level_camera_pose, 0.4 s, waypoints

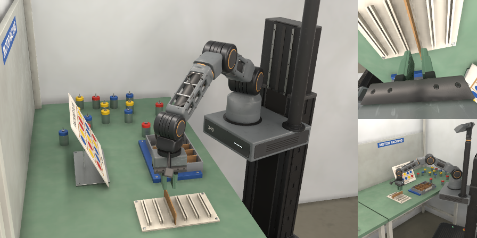R -9 686 1107, 1 100 1, -98 1 -20, 18. Base. Camera 770, 1 40 92, 100 -3 0
R498671527501600501402501480018 B500500500

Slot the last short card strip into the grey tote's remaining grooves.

R499677519500600500403500474018
